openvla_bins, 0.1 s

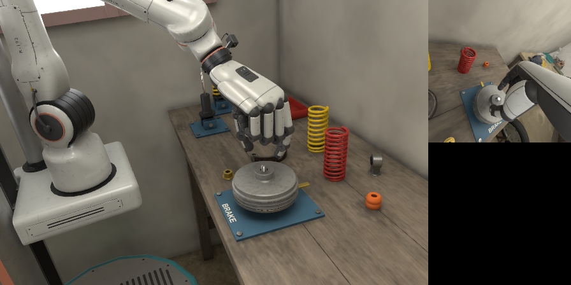R 106 9 727, 12 89 45, 79 18 -58, 31, tips 22 30 177, 22 103 178, 9 62 105, -14 58 92, -30 55 84. Base. Camera 497, -11 -88 -46

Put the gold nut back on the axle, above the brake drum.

129 126 136 127 112 120 58 128 128 128 128 128 128 128 128 128 128 127 129 128 128 128 128 128 128
